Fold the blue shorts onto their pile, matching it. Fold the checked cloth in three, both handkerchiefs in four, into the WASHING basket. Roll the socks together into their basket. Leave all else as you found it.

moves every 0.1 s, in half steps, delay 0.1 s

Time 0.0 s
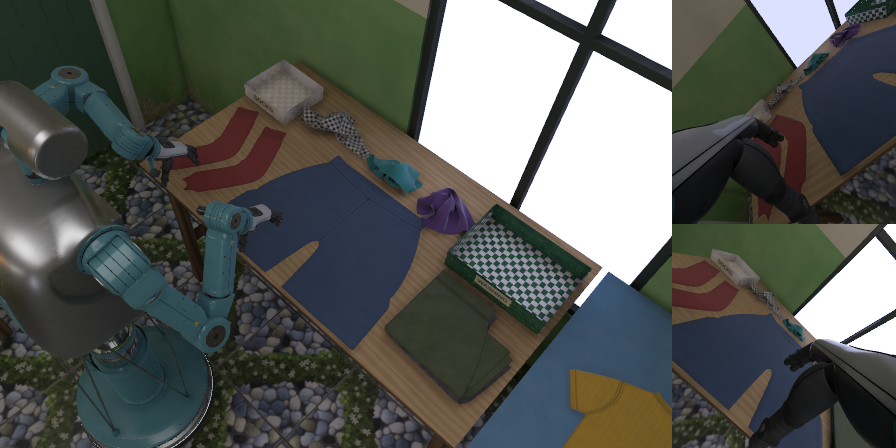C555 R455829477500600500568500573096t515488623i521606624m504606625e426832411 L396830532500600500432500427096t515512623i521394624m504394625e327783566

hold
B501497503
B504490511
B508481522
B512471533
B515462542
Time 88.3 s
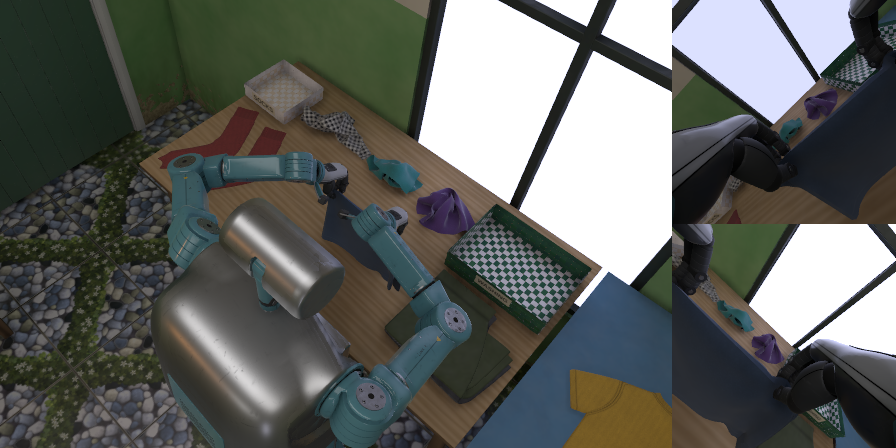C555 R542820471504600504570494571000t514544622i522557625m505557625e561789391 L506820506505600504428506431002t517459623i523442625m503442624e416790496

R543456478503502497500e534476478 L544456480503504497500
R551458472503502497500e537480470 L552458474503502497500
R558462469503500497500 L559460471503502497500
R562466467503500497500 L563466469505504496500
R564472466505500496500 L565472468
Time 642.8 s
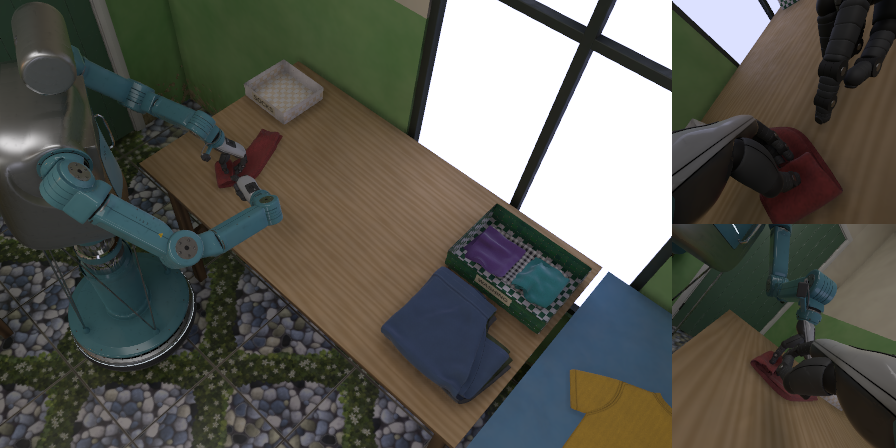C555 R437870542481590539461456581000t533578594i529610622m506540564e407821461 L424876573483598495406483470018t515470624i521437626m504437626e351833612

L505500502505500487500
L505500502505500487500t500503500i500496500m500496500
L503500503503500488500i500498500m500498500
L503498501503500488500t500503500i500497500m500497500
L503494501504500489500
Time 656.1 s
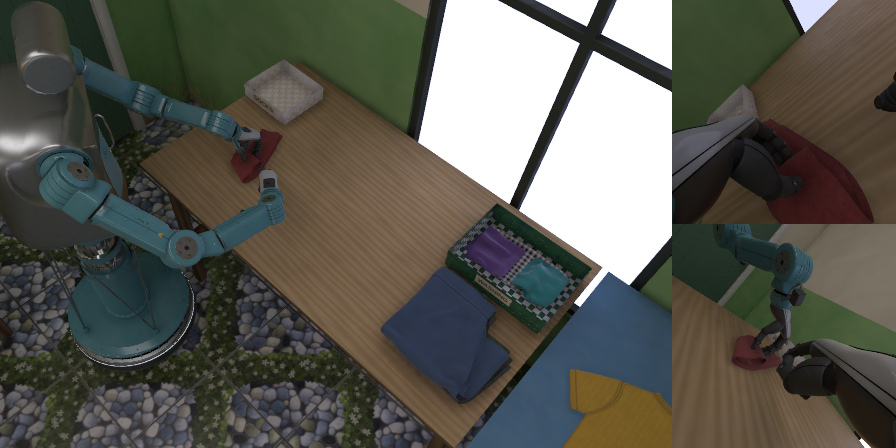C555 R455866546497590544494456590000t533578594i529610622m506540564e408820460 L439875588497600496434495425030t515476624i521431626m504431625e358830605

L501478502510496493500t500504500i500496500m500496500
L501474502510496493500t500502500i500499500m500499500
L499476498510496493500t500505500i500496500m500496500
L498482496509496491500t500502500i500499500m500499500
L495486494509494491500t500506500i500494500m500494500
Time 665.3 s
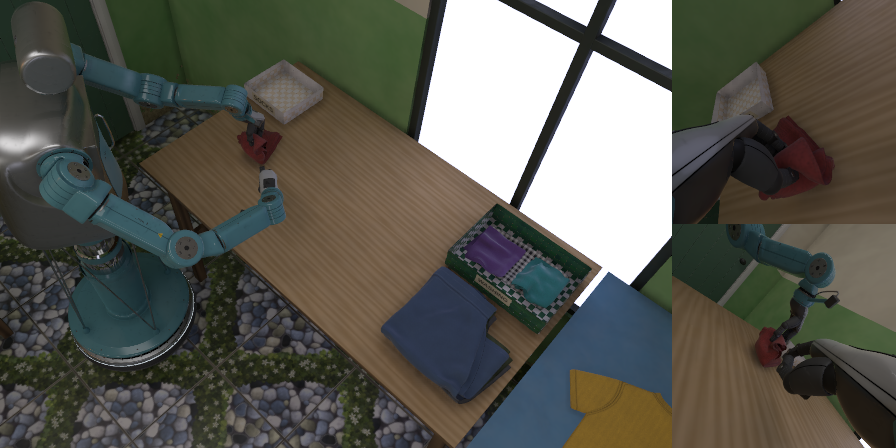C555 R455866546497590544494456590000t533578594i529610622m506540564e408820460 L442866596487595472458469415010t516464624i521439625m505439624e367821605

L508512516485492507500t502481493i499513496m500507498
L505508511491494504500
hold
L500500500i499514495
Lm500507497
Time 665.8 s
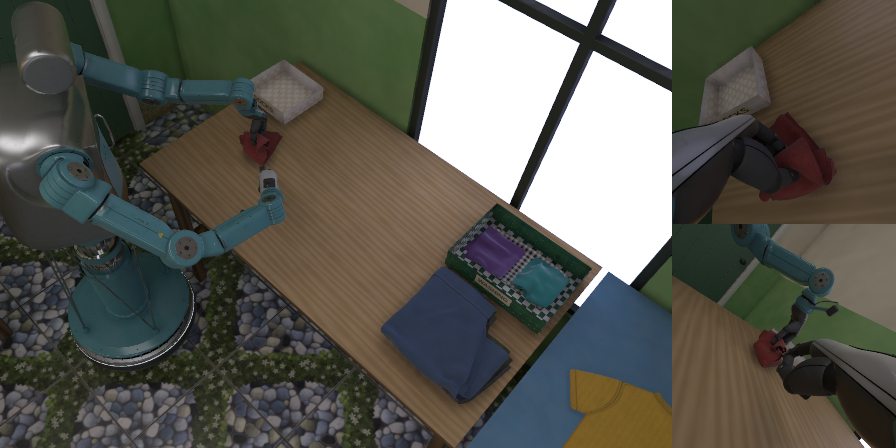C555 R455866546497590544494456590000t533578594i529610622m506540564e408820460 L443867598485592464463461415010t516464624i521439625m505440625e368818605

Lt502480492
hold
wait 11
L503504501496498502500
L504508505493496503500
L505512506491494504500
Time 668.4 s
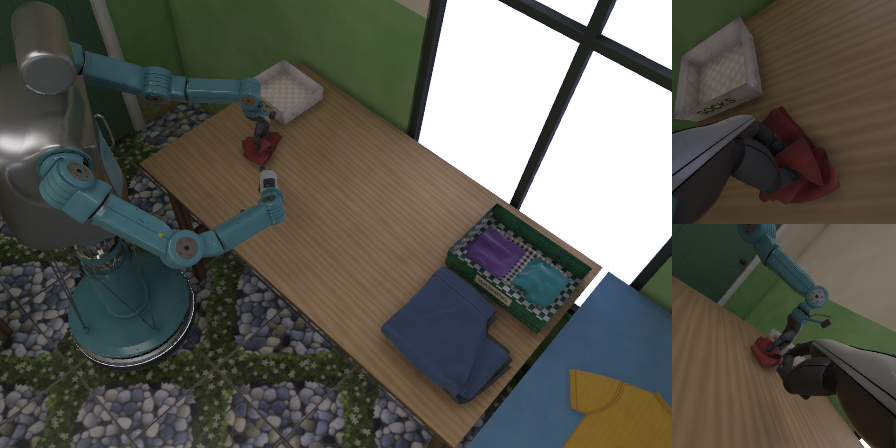C555 R455866546497590544494456590000t533578594i529610622m506540564e408820460 L444875600483586452471449419010t515464624i520439625m504440625e372814603

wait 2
L500500500
L500500500502500499500
L501500502507500497500
L501500502514500496500t502481493
L501500502515500495500t501486496i500510497m500505499
L501500502515500495500t500497499i501503499m500500499e491510504
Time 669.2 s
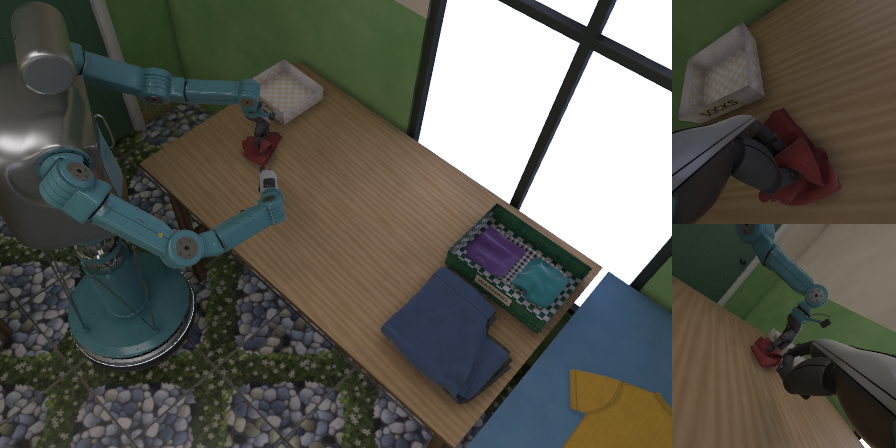C555 R455866546497590544494456590000t533578594i529610622m506540564e408820460 L445875600485589458470455416010t515464624i520439625m504440625e371816603

L499500503515500495500t500503500i501499500m500498500
L501500502515498495500t500504500i500498500m500497500
L502500504516498492500t500506500i500496500m500496500
L502498504516500492500
L502498504515502495500t500505500i500495500m500495500
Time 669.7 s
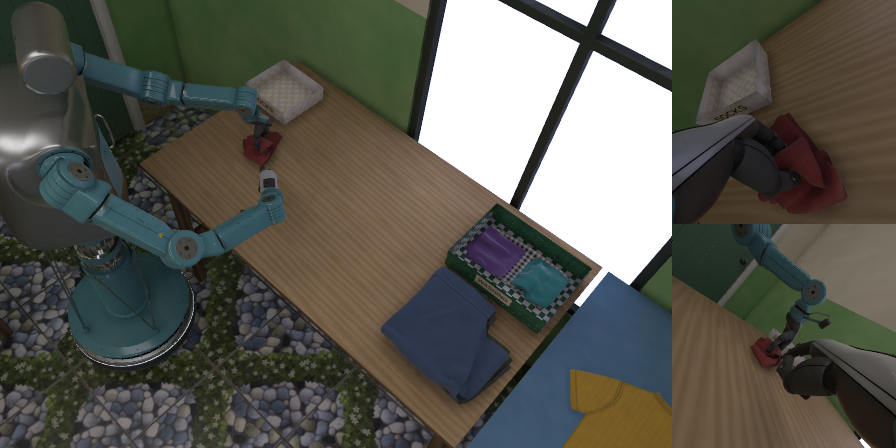C555 R455866546497590544494456590000t533578594i529610622m506540564e408820460 L445875601490595470469468411019t515470625i521436626m504436625e369818603

L502498504512502497500i500497500m500497500
L502500504512502497500t500504499
L501500506511500495500t500502500i500498500m500498500
L503500505511500495500m500498500
L503498507512500497500t500502500i500497500m500497500
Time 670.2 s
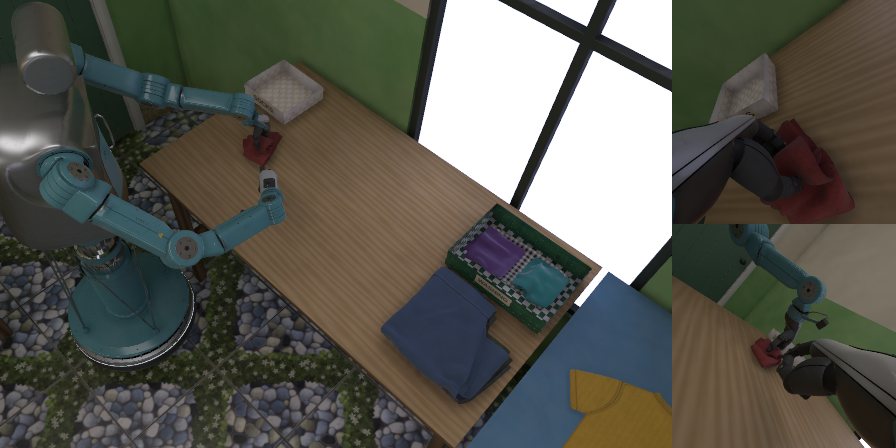C555 R455866546497590544494456590000t533578594i529610622m506540564e408820460 L446875603494598482467481408031t515477624i521431626m504431625e368820603

L504498505512502497500
L502496504511502495500t500502500i500497500m500497500
L502492504511502495500t500502500
L502484504511504495500t501502500i500497500m500497500
L501476502514504496500t501503500i500497500m500497500
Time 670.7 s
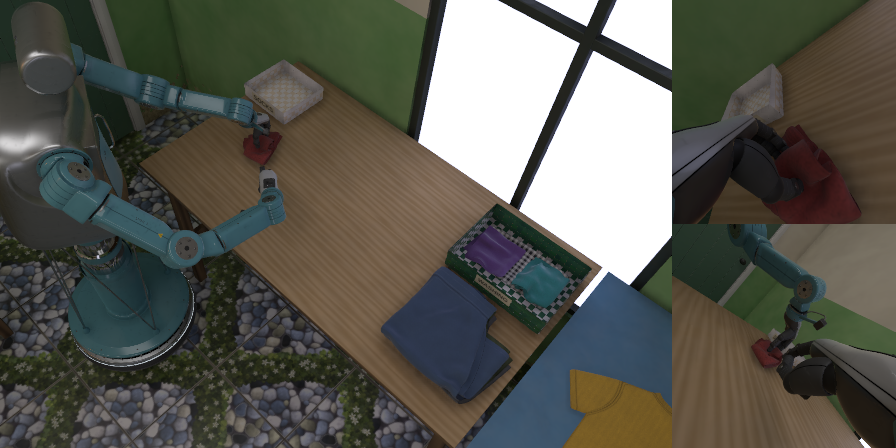C555 R455866546497590544494456590000t533578594i529610622m506540564e408820460 L446874605497600492465491407036t515479624i521428626m504428625e367820603

L500472500514504496500
L502472499511504495500t500504500i500497500m500497500
L499478498511504495500
L497482493513504494500t500505500i500495500m500495500
L494486487514504496500t500502500i500498500m500498500
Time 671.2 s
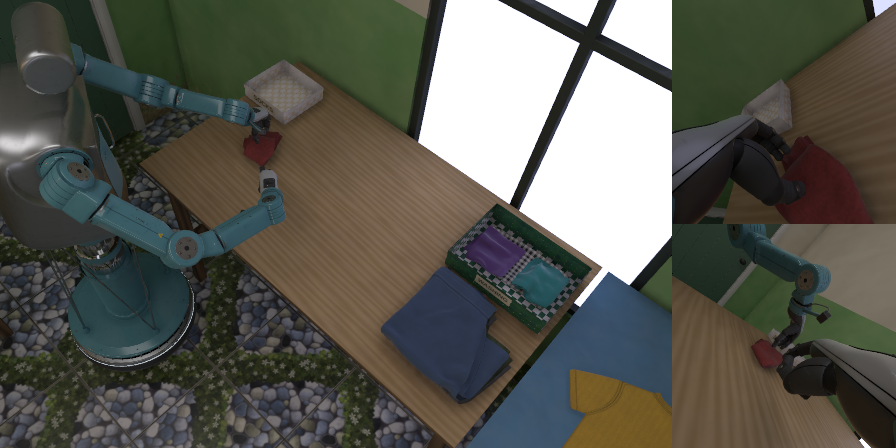C555 R455866546497590544494456590000t533578594i529610622m506540564e408820460 L447867605502600504461505408045t515483624i521423626m504423625e366822605

L493486481514506496500t500505500i500494500m500495500
L492488477513506494500t500502500i500498500m500498500
L488490475513506494500t500507500i500494500m500494500
L488492475511504495500t500505500
L492496484m500496500e500500500
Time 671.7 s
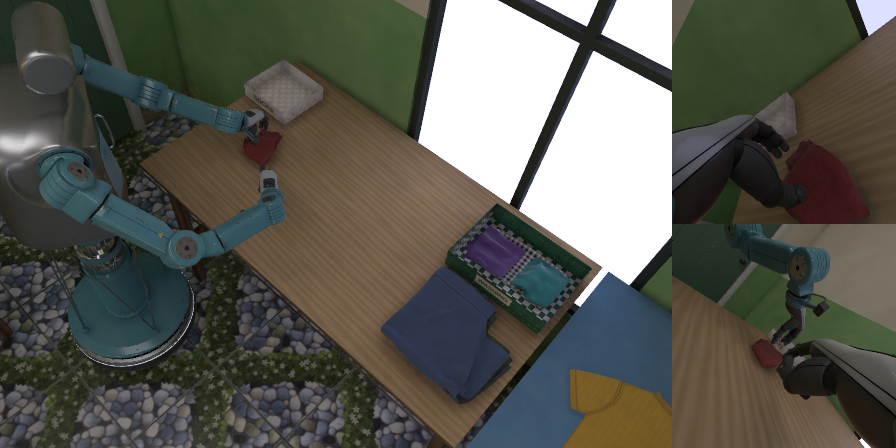C555 R455866546497590544494456590000t533578594i529610622m506540564e408820460 L445864601507599515457517411055t515488624i521418626m504418625e365823604

hold
L500500500500500500500
hold
L500502500
L502508504498498501500
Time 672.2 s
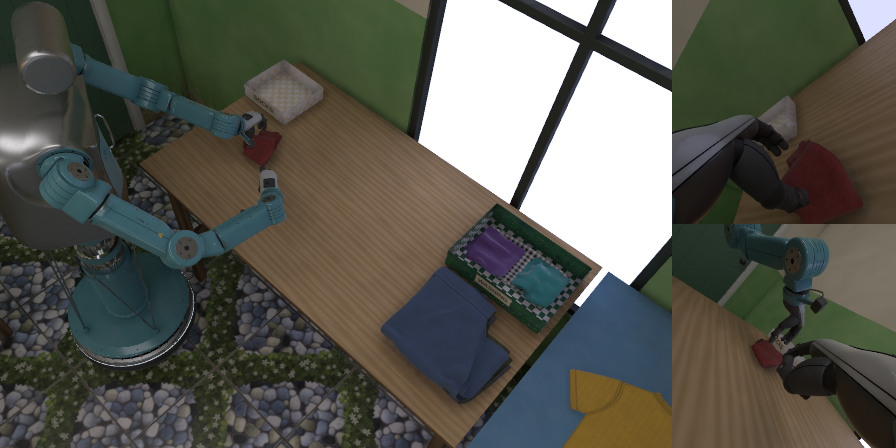C555 R455866546497590544494456590000t533578594i529610622m506540564e408820460 L444863598509598517457520412062t515492624i521415626m504414625e365824604

L501514506498494501500
L502518508496492502500
L502522508495490503500t500499500m500501500
L502524508495490503500
L501524506495490503500t500498500
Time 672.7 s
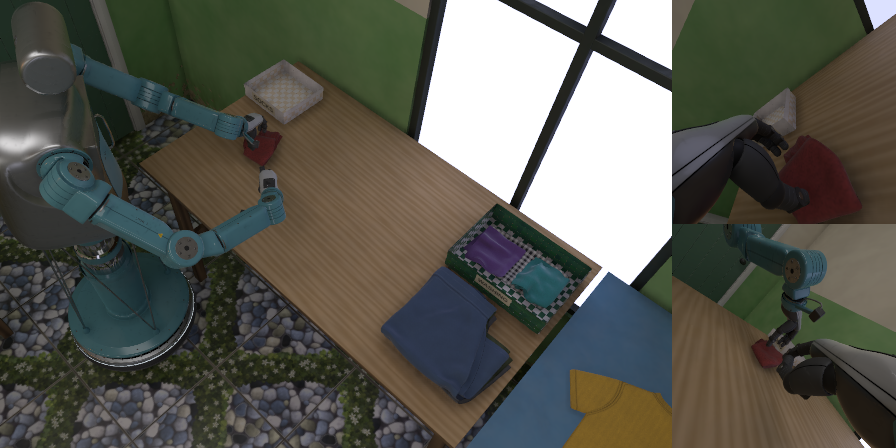C555 R455866546497590544494456590000t533578594i529610622m506540564e408820460 L444868600506599515462516409062t515492624i521415626m504415625e365823602

L501522502496494502500t500499500i500501500
L500520500498496501500i500499500
L500520500498498501500i500501500
L500518500i500499500e503498501
L500516500497500499500i500501500m500501500e502496504
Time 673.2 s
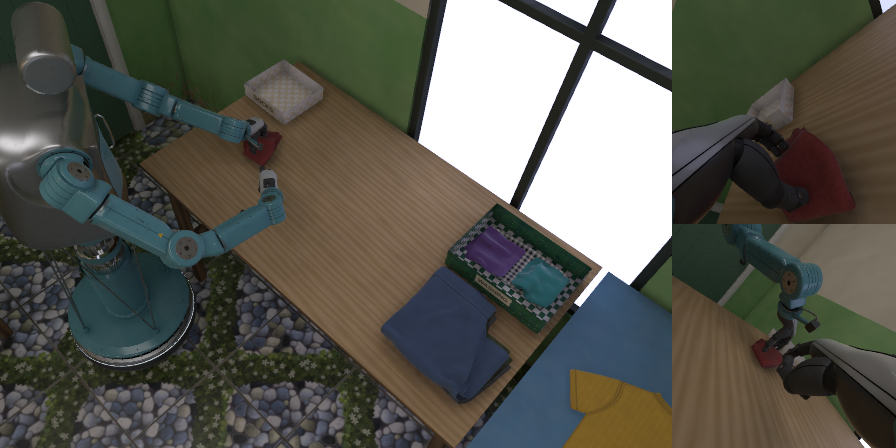C555 R455866546497590544494456590000t533578594i529610622m506540564e408820460 L444874600504599512466513407061t515490624i521415626m504415625e366823599

L500512500e501498502
R500500500 L499508498498498501500e502498499
L499506498e504498500
Le503496503
hold
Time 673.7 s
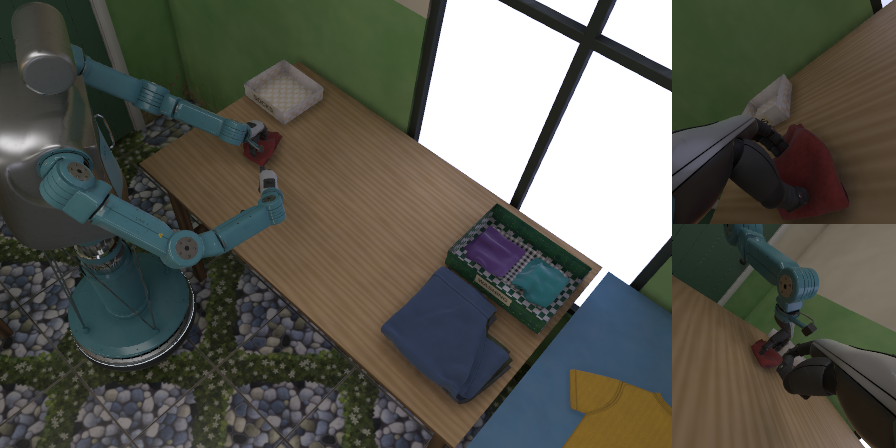C555 R455867546497590544494456590000t533578594i529610622m506540564e408820460 L444876600504599511467512406060t515490624i521416626m504416625e367822600

hold
Lm500501500
L502502504t500499500
L503504505498500501500t501491500i500505500m500503500
L503504505t501482498i499510499m500506499
L502502504498500501500t501478497i499514499m500508499
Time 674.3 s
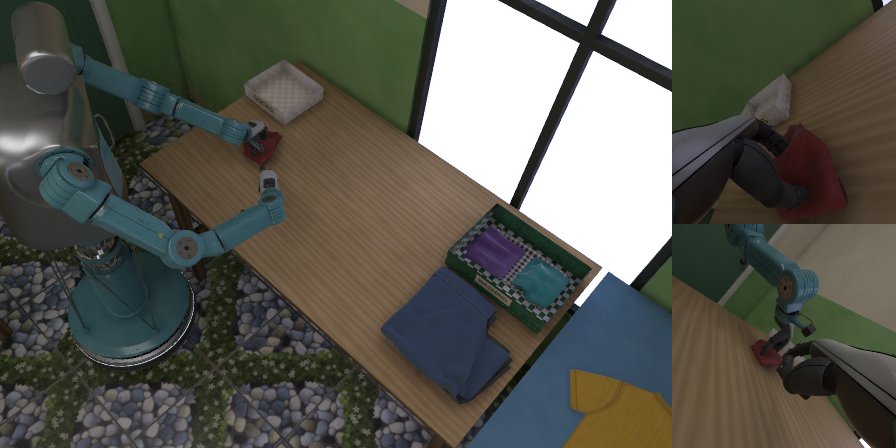C555 R455866546497590544494456590000t533578594i529610622m506540564e408820460 L445877601504599510467511406049t516483624i521420626m504419625e367822600

L500502504498500501500t501480496i500514498m500509498
L501502506t501487497i500511498m500509499
L503502505498500501500t500495500i500506499m500507500
L503502505t500501501i500502500
L502502504496500500500t499504502i500499501m500501501
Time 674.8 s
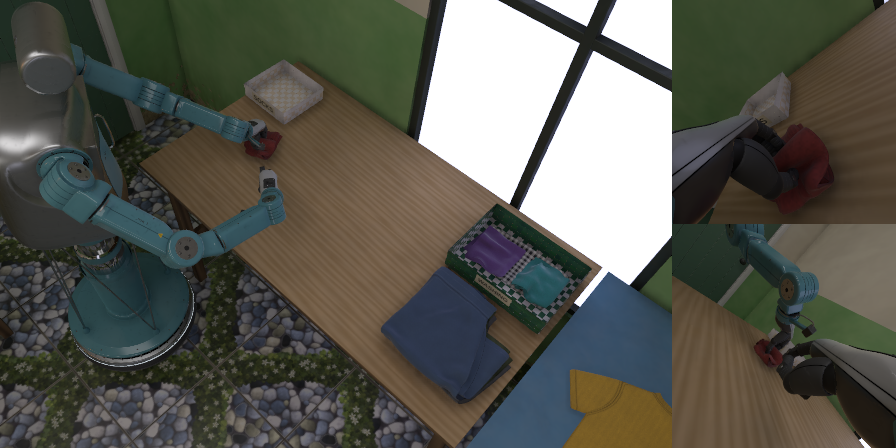C555 R455866546497590544494456590000t533578594i529610622m506540564e408820460 L445877602503600509467509406020t516467622i521433624m504430624e367822601

L502502504496500500500t499508502i500497501m500499501
L501500506495500503500t499510502i500495501m500498501
L501500506495500503500t500507502i500498501m500500501
L503500505495500503500t500505501m500501500
L502500504495500503500t500499500i500502500m500503500
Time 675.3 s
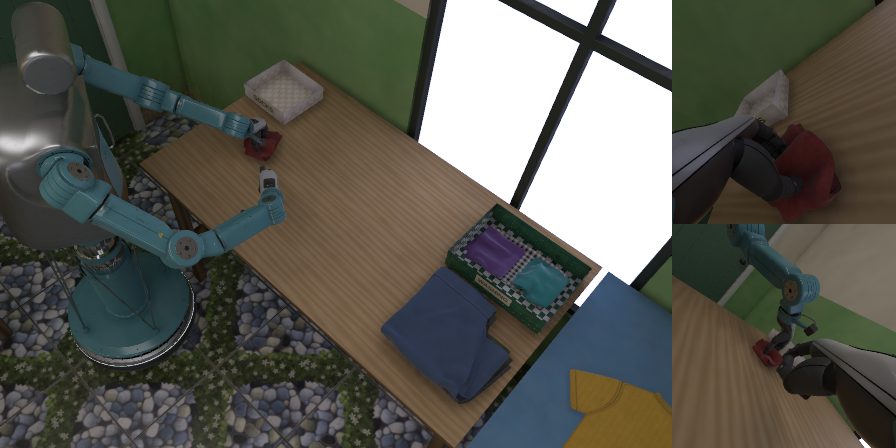C555 R455866546497590544494456590000t533578594i529610622m506540564e408820460 L445877603502600504467504406032t515477625i521430625m504430626e367821602

L502500504495500503500t500494499m500502499
L503500505494500501500t501487498i500506499m500504499
L503498505492500502500t501481495i500510497m500505498
L502498504495500503500t502480494i500512497m500507498
L502498504t501486496
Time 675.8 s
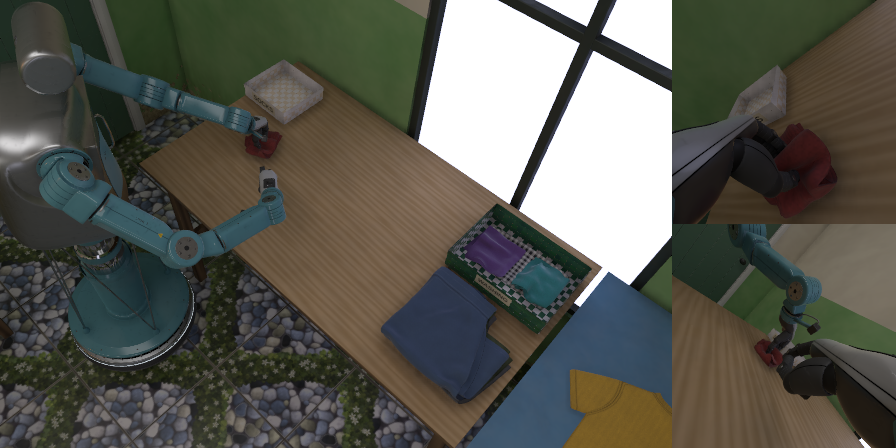C555 R455866546497590544494456590000t533578594i529610622m506540564e408820460 L446877604500600498467498406012t516463622i521437624m504435624e367820603

L500500500498500501500t501493498i500505499
L500500500t500496499i500503499m500502500
Lt500498500i500502500
Lt499500500i500501500m500501500
Lt500501501i500500501m500500501
hold
L500500500502500499500t500501500m500501500
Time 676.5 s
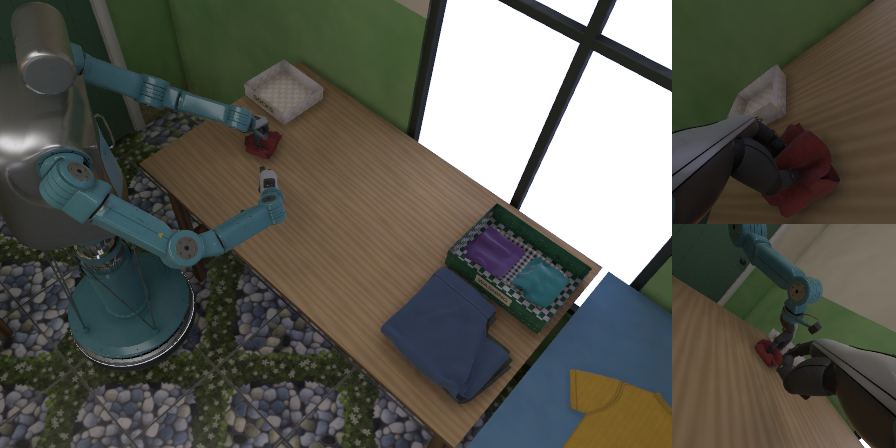C555 R455866546497590544494456590000t533578594i529610622m506540564e408820460 L446877605499600497467497406015t516466624i521436625m504435625e367820603

L501498502505500497500t499502500i500499500m500501500
L501496502509500496500t499500500i500499500
L502496504510500498500t500494499i500504499m500502499
L501496502508500498500t501486496i500509497m500504498
L501496502507500497500t502480493i499513496m501506497
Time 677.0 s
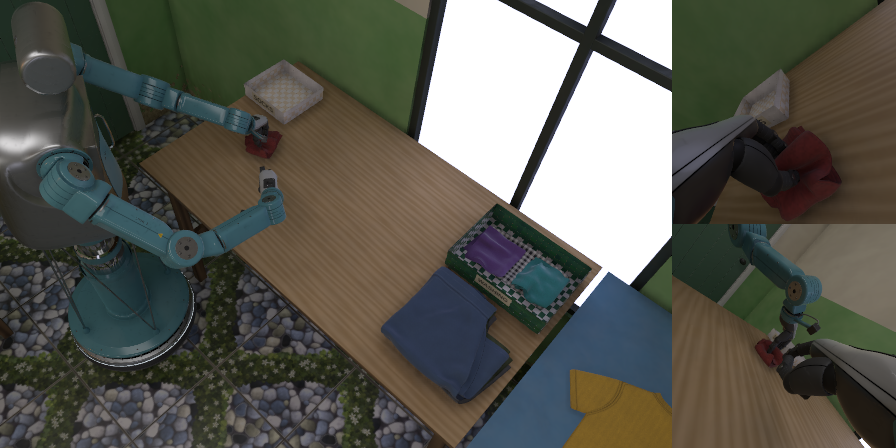C555 R455866546497590544494456590000t533578594i529610622m506540564e408820460 L446876605501600504467504406012t515465623i521438624m504437625e367821603

L500498500507500497500
L498498501
L500496500502500499500m500505499
hold
L500498500
